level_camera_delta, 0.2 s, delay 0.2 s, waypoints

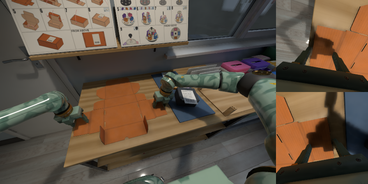R 146 511 369, -9 100 -2, 96 9 25, 70. L -340 511 246, 8 100 2, 96 -9 26, 70. Base. Head -14 46. Camera 528, 0 72 70, 100 0 0

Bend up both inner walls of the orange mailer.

R491503497500500500500 L510502503500500500500 B500500500
